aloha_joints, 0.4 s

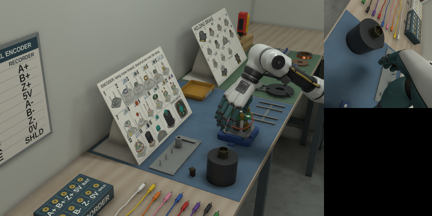R joints 25 -7 99 3 -93 -41, 532 -180 138, 5 -25 -97, 78 61 -12, 96, tips 15 -13 123, 21 106 124, 4 106 125, -12 107 122, -28 104 102. Torso joints 453. Base. Camera 1015 934 797, -18 -87 -46, -98 20 0
[0.440, -0.121, 1.723, 0.046, -1.624, -0.719, 1.00, 0.015, -0.013, 0.123, 0.021, 0.106, 0.124, 0.004, 0.106, 0.125, -0.012, 0.107, 0.122, -0.028, 0.104, 0.102, 0.453, 0.000, 0.000, 0.000]

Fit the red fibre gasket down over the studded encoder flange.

[0.300, -0.085, 1.843, -0.245, -1.604, -0.526, 1.00, 0.016, -0.012, 0.123, 0.021, 0.106, 0.124, 0.004, 0.106, 0.125, -0.012, 0.107, 0.122, -0.028, 0.104, 0.102, 0.453, 0.000, 0.000, 0.000]
